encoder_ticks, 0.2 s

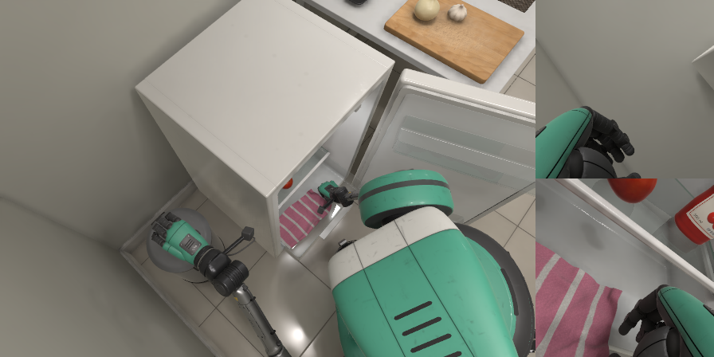R joints -3 20 5 60 -27 -22 91, 207 -483 152, -12 6 -99, 50 -86 -11, 12, tips 15 27 124, 16 65 125, 6 44 73, -10 40 65, -21 39 59. L joints 78 -3 -48 89 8 -43 27, 691 -209 804, 55 -46 -70, -54 44 -72, 20, tips 15 -29 125, 21 -64 125, 4 -64 125, -12 -65 122, -28 -68 109. Torso joints 21. Camera 425 42 1637, 2 -40 -92, -100 5 -5
2013,2278,2105,2734,1735,1801,3085,12,15,27,124,16,65,125,6,44,73,-10,40,65,-21,39,59,2934,2015,1497,3060,2137,1558,2357,20,15,-29,125,21,-64,125,4,-64,125,-12,-65,122,-28,-68,109,21

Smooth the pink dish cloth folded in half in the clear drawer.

2012,2298,2095,2722,1781,1801,3074,4,16,37,121,17,57,122,6,43,73,-10,40,65,-21,39,59,2934,2015,1497,3060,2137,1558,2357,20,15,-29,124,21,-64,125,4,-64,126,-13,-65,122,-28,-68,109,21
